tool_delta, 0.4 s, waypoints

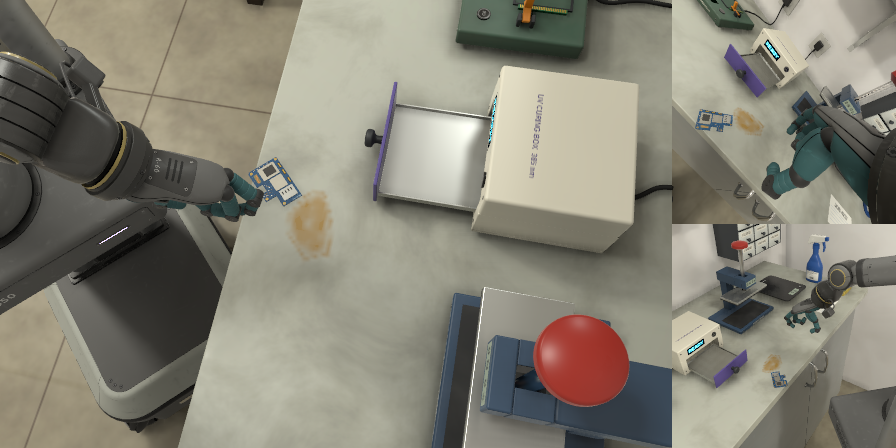R -154 554 228, -5 100 -1, 99 5 -11, 31, tips 13 9 91, 13 70 92, 5 37 62. Camera 689, -5 93 35, 100 6 0

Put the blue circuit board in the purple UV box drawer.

R551515545502499448501t500500500i500500499m499500499
